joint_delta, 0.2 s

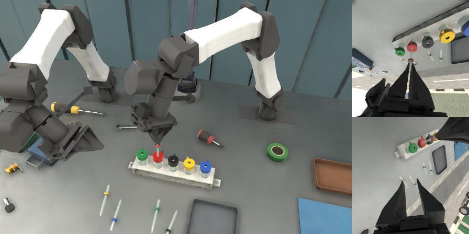R joints 1 25 77 75 55 16, 412 -187 147, 5 58 -82, 23 79 57, 32. L joints 49 26 69 60 93 5, 359 -36 138, 32 -28 -90, 68 73 1, 6. Camera 838 90 707, -71 -11 -70, -16 99 0

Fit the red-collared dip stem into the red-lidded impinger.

L500496544460500500494
